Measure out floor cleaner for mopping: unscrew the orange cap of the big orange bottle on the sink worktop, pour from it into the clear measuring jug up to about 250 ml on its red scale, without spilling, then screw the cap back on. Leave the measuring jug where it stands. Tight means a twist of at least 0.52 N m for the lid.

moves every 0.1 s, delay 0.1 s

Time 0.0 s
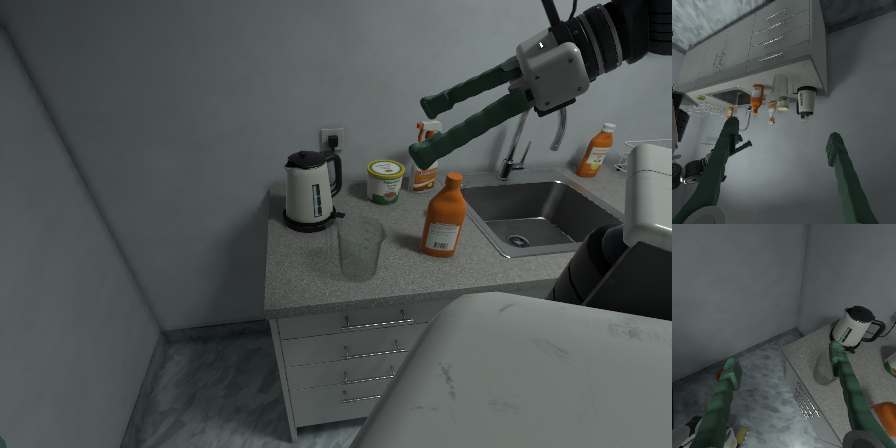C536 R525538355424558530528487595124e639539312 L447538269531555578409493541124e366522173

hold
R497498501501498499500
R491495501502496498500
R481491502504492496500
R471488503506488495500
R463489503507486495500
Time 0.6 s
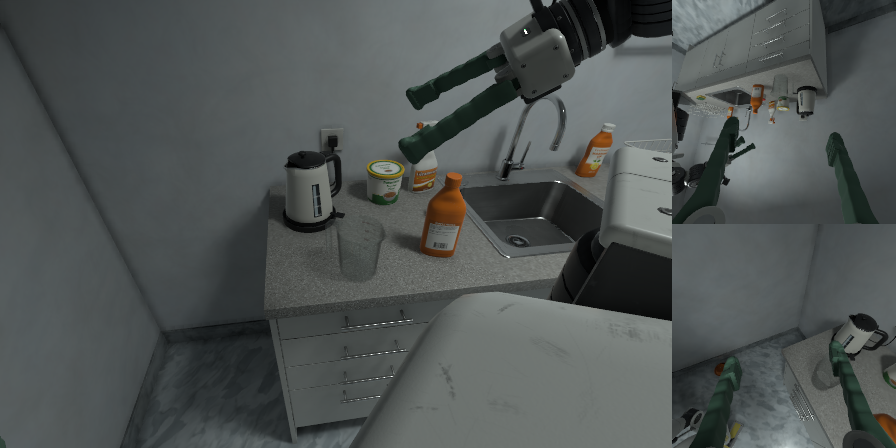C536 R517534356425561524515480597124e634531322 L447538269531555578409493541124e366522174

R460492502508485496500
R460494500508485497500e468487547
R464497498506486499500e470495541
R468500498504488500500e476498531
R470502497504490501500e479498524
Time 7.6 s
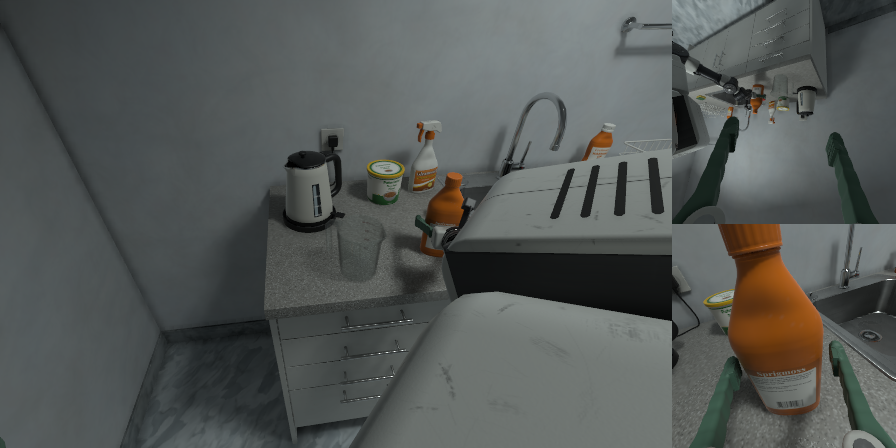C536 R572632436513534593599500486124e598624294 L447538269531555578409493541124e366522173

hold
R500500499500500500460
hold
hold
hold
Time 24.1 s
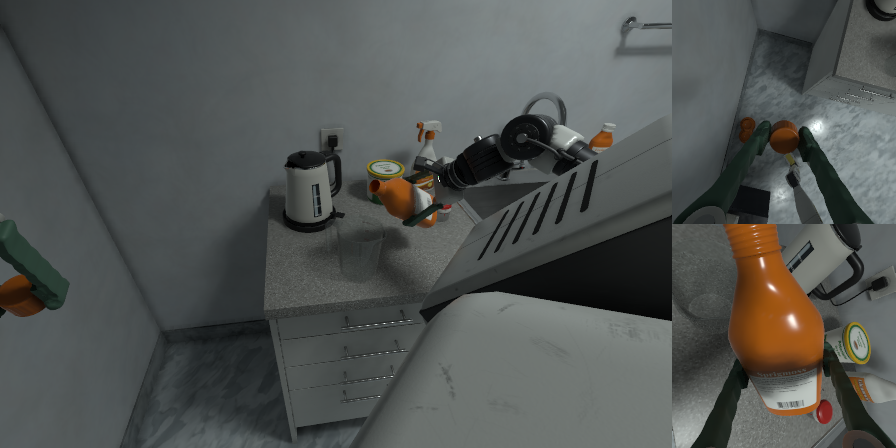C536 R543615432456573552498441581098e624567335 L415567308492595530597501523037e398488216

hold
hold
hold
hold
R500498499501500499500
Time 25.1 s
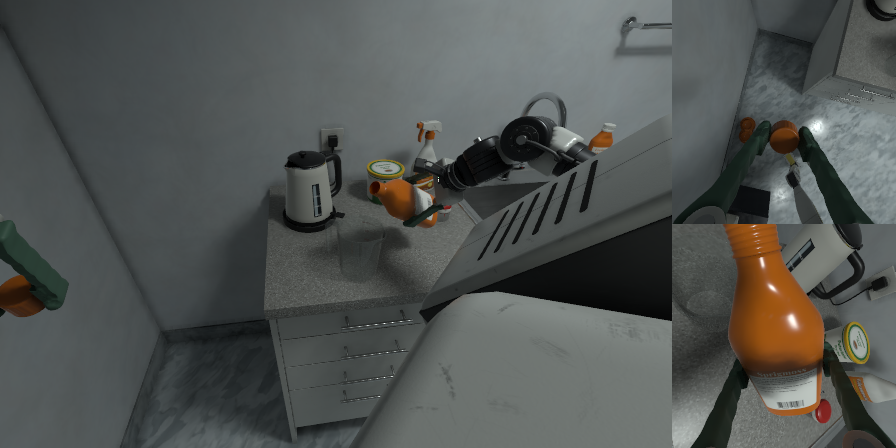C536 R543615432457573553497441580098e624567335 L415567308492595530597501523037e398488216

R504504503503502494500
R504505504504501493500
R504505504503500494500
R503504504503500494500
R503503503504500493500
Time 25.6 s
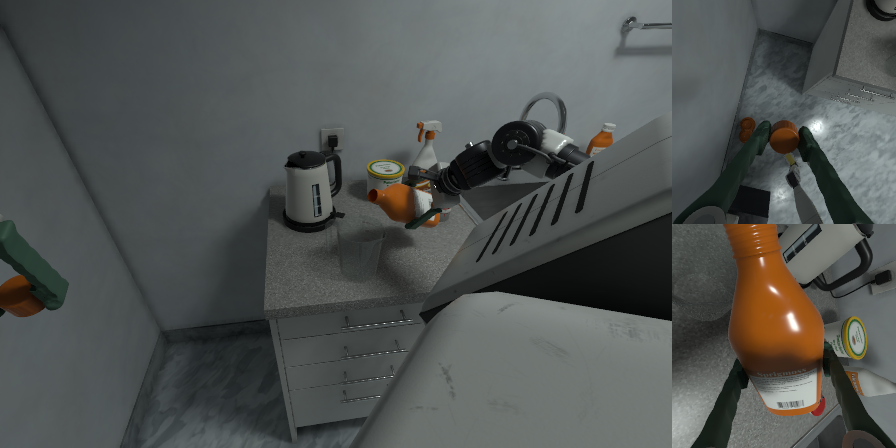C536 R545619435466575557492437577098e623566337 L415567308492595530597501523037e398488216

R502503503504500493500
R502502503504500494500
R503498502504500494500
R503495500504500494500
R502494500504500494500
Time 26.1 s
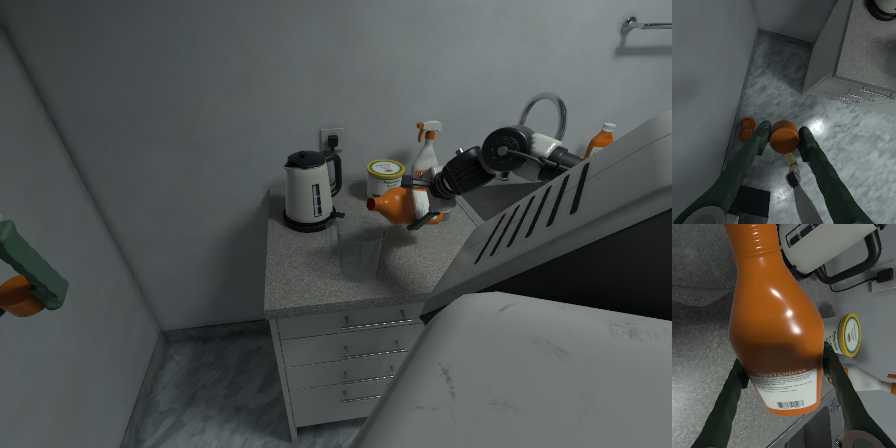C536 R547620437474574563484433572098e622564338 L415567308492595530597501523037e398488216

R501493500504500493500
R501493500504500493500
R501493500504500494500
R502493499503500494500
R501492499503500494500
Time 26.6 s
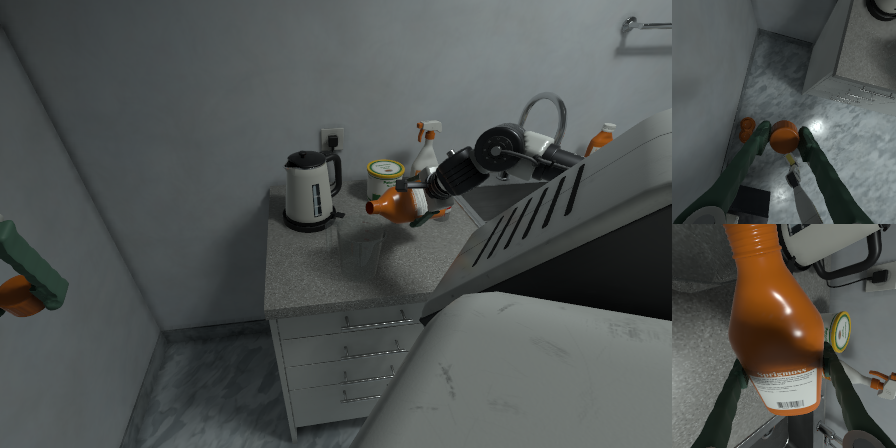C536 R548618437483572567476431568098e621562341 L415567308492595530597501523037e398488216

hold
R500497499501500499500
hold
hold
hold
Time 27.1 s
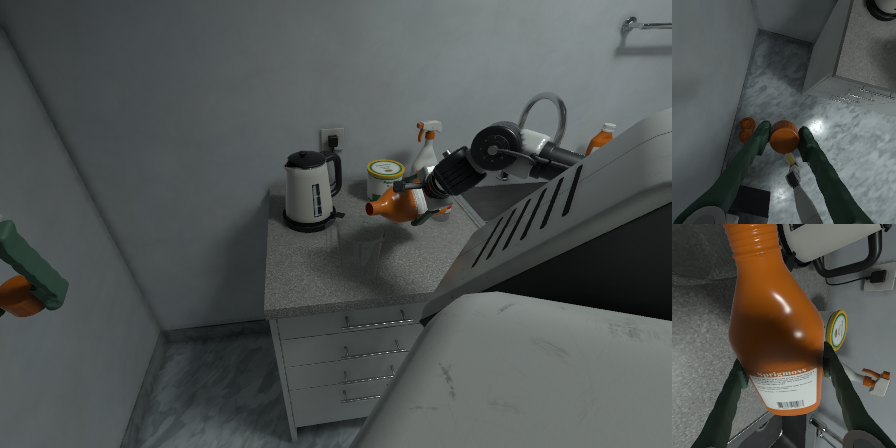C536 R548617437485571569474430567098e621561341 L415567308492595530597501523037e398488216

hold
hold
hold
R500497499
hold
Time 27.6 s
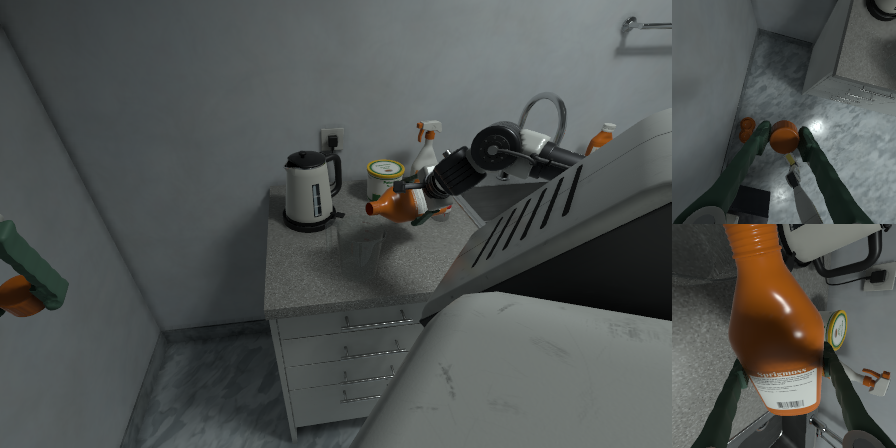C536 R548617437485571569474430567098e621561341 L415567308492595530597501523037e398488216

R500496499501500498500
R500495499502500497500
R500495499502500497500
R500495498502500497500
R500494499502500496500
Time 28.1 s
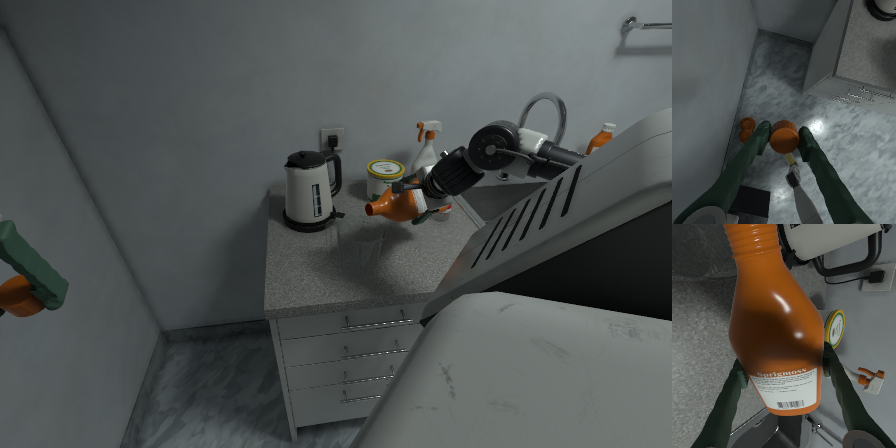C536 R548616437488570571471429565098e620560342 L415567308492595530597501523037e398488216

R500494499502500496500
R500495499
hold
hold
hold
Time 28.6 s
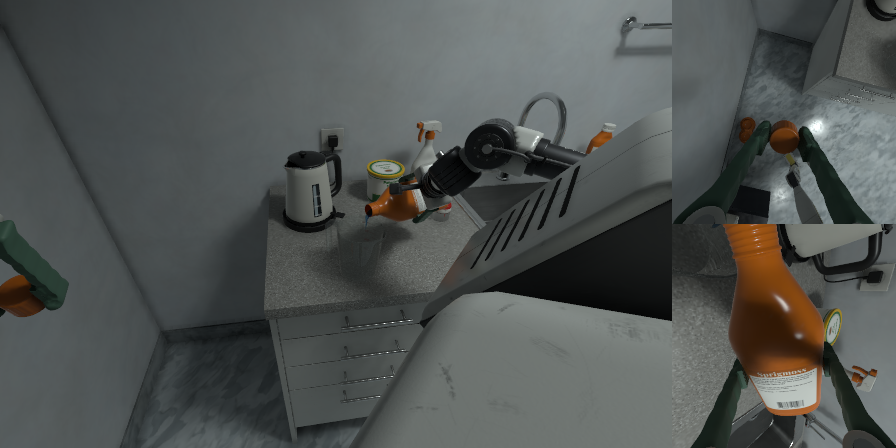C536 R548615437491569572469429564098e620559343 L415567308492595530597501523037e398488216

hold
hold
hold
R500497498
hold
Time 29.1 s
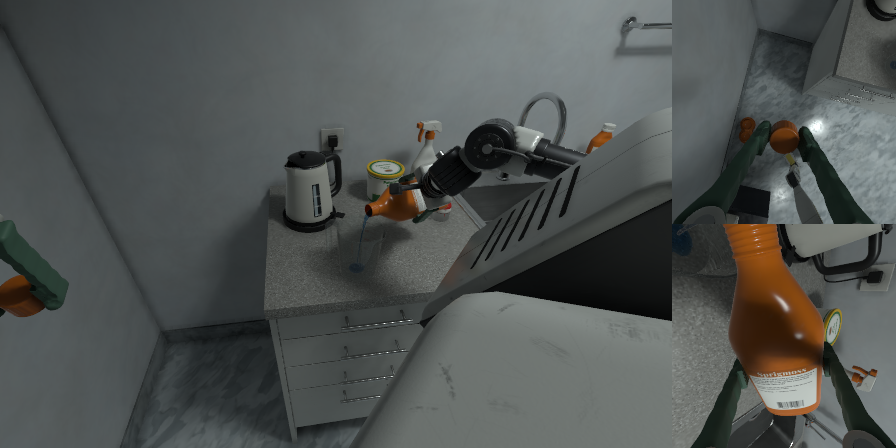C536 R548615437491569572469430564098e620559343 L415567308492595530597501523037e398488216

hold
hold
hold
R499496499501500498500
R499494499502500496500
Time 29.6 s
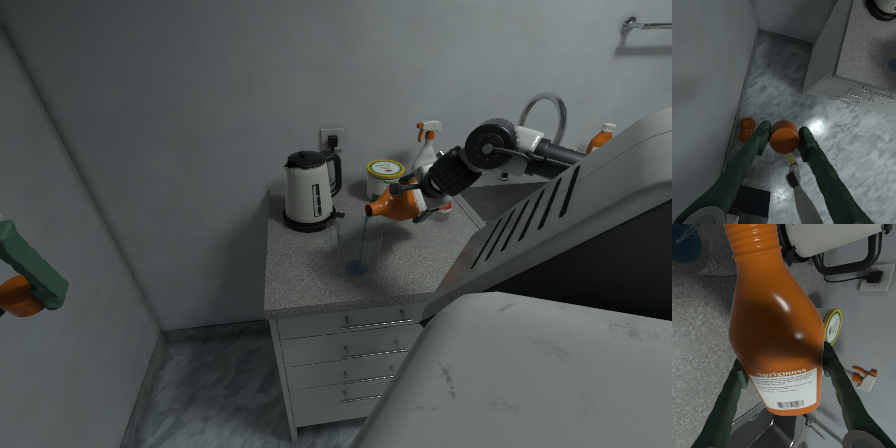C536 R548615437491569572468429563098e619559344 L415567308492595530597501523037e398488216

R500494499503500495500
R500494498503500496500
R500494498502500496500
R500494499502500496500
hold
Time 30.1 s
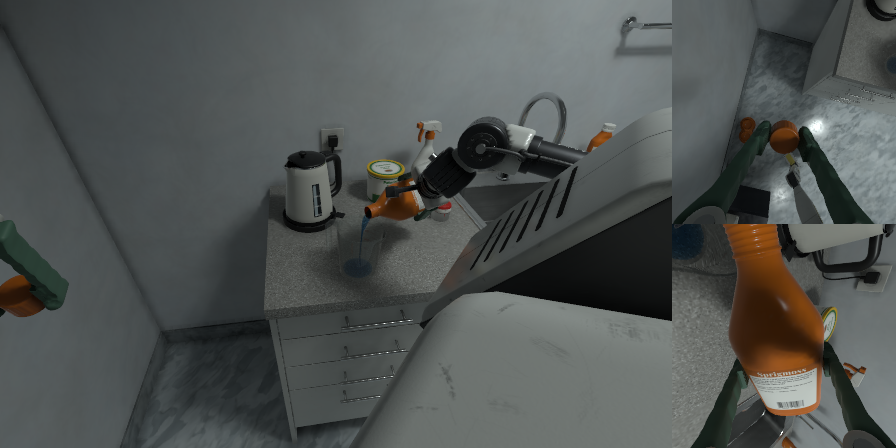C536 R548612437497566575462429560098e618557346 L415567308492595530597501523037e398488216

R499497499
hold
hold
hold
hold
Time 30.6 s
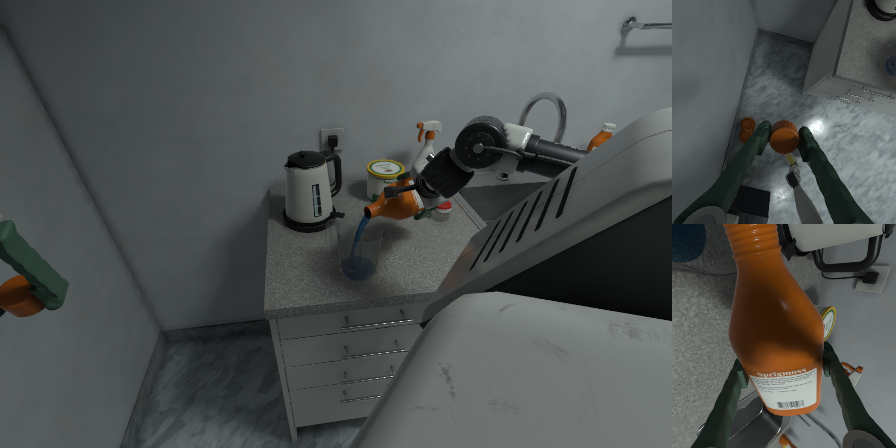C536 R547612437497565576462429560098e617557346 L415567308492595530597501523037e398488216

hold
hold
hold
hold
R500496498501500498500
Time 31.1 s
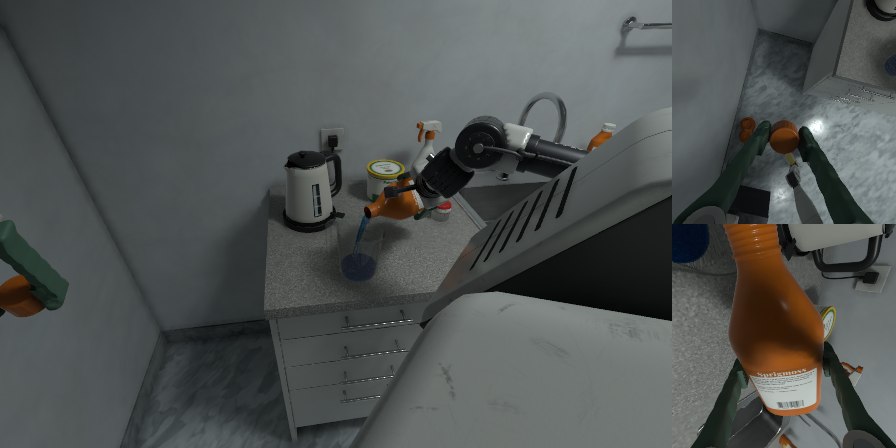C536 R547612437497565576462429560098e617557346 L415567308492595530597501523037e398488216

R500494498502500497500
R499495499
hold
R500497499
hold
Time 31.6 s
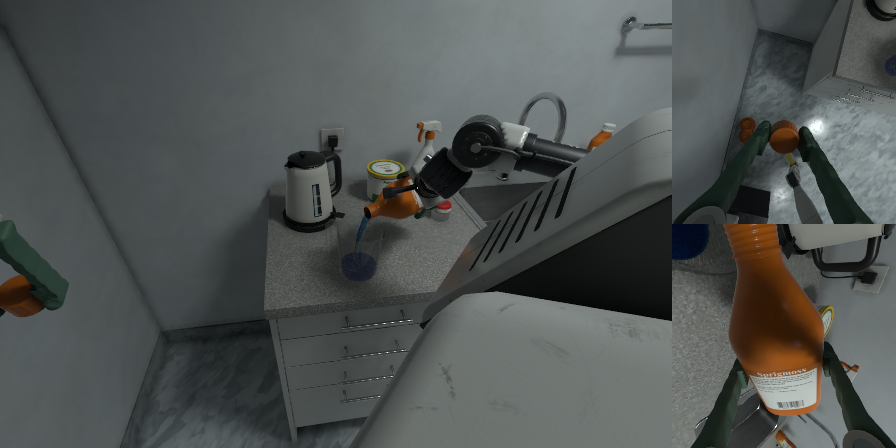C536 R547611437499564577460429558098e617556347 L415567308492595530597501523037e398488216

R500498499
hold
hold
hold
hold
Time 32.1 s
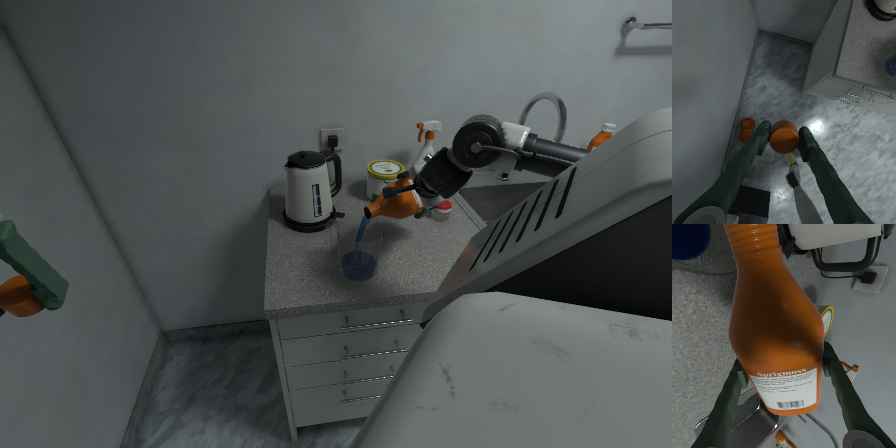C536 R547611437499564577460429558098e617556347 L415567308492595530597501523037e398488216

hold
hold
hold
hold
hold
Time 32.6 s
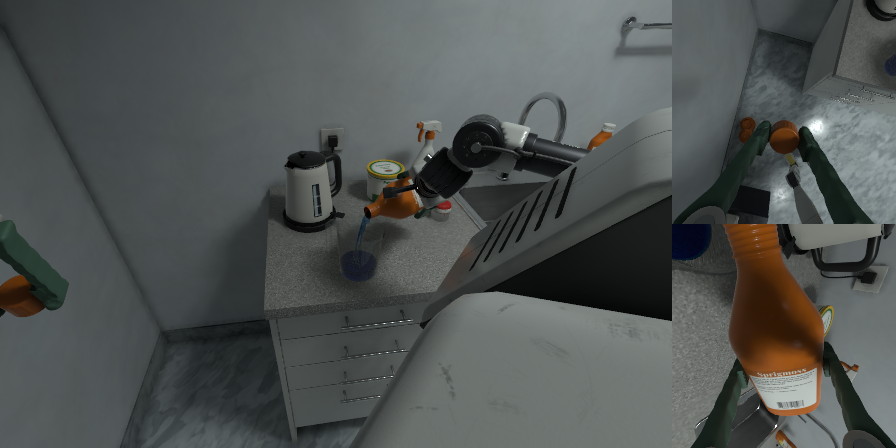C536 R547611437499564577460429558098e617556347 L415567308492595530597501523037e398488216

hold
hold
hold
hold
hold
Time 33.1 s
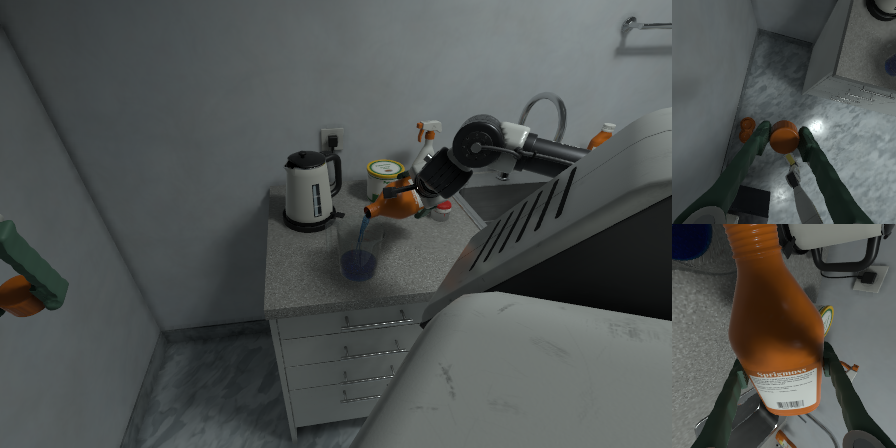C536 R547611437499564577460429558098e617556347 L415567308492595530597501523037e398488216

hold
hold
hold
hold
hold
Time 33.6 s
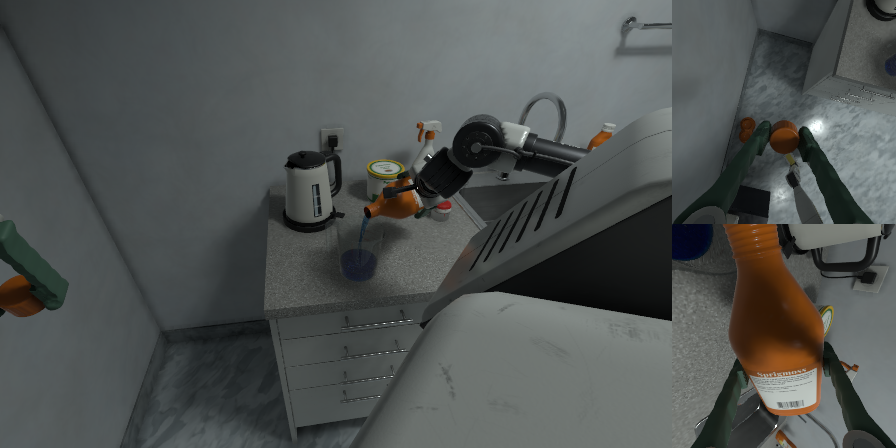C536 R547611437499564577460429558098e617556347 L415567308492595530597501523037e398488216

hold
hold
hold
hold
hold
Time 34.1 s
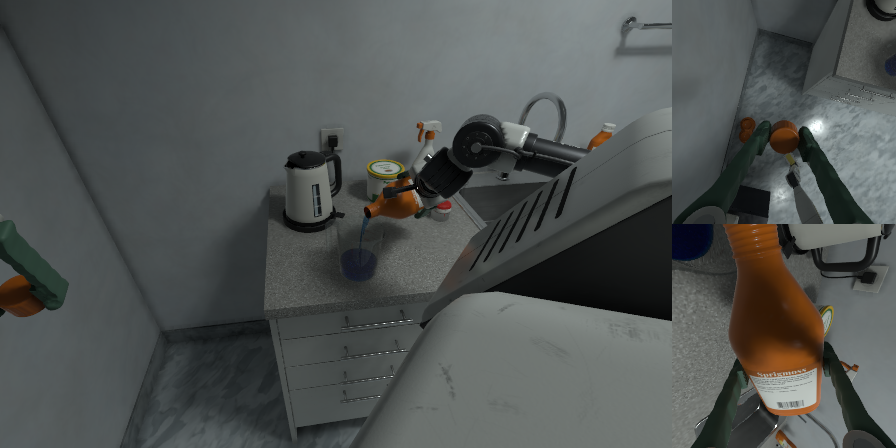C536 R547611437499564577460429558098e617556347 L415567308492595530597501523037e398488216

R500499499
R501503499498500504500
R501508500495500508500
R501511499493500512500
R500512498492500515500e511509485
